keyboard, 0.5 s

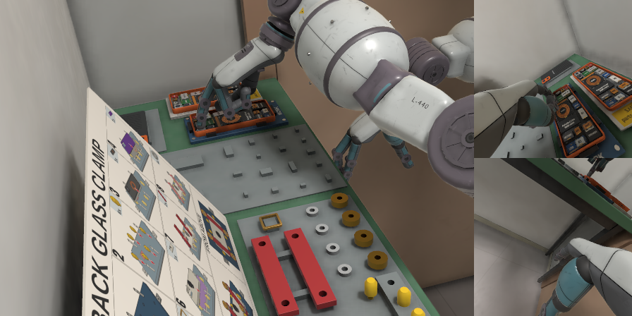R 227 731 1051, 9 100 2, -99 9 -4, 119, tips 21 -14 152, 30 130 154, 6 130 154. L -49 529 965, -2 100 0, 98 2 21, 0, tips 45 -96 117, 40 -138 149, 7 -50 80. Base. Camera 1407, -6 54 84, 99 11 0

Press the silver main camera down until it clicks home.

L> d9 f21 w1 index 0 1 1
